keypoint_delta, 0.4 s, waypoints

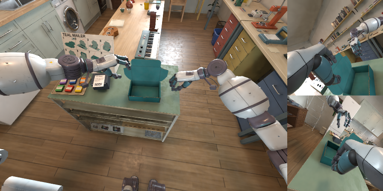R 200 574 457, -25 97 6, -93 -26 24, 0, tips 22 46 154, 30 65 155, 6 67 155. L -116 451 481, 49 81 31, -72 58 -38, 52, tips 21 -21 153, 30 -94 155, 6 -94 155. Base. Head 8 55. Camera 1503, 0 82 57, 100 0 0

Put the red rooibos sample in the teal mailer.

R500499500500501500500501500t501516495i500491496m500493498 L485500515490499515476498534t500500500i500500500m500500500 B500500500 E500499
